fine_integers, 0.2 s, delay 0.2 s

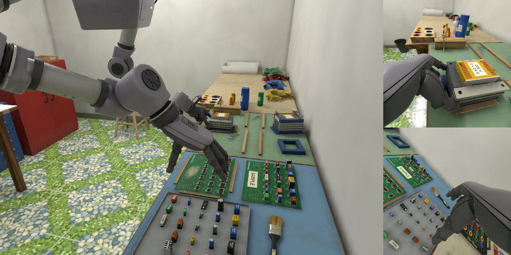R 218 -351 1000, 0 0 -100, 100 0 0, 96, tips 15 -12 123, 26 105 124, 5 106 125, -16 106 122, -40 102 103. L 299 389 806, 60 -14 -79, -17 -98 5, 61, tips 14 3 124, 25 -101 126, 5 -45 63, -12 -43 56, -28 -40 51. Base. Camera 218 -844 1316, -1 92 -40, 100 0 -2
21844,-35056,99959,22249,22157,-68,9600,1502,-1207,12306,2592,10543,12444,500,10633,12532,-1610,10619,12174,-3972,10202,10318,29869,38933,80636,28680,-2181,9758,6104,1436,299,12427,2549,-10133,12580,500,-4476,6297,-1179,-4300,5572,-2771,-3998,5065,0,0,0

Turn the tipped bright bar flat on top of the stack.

21892,-35056,99968,22247,22155,-64,9600,1499,-1201,12307,2592,10539,12445,500,10631,12533,-1610,10615,12175,-3972,10200,10320,30001,38940,80554,28672,-2242,9736,6163,1435,408,12427,2549,-10232,12579,500,-4485,6299,-1159,-4310,5575,-2750,-4006,5058,4,-2,-4
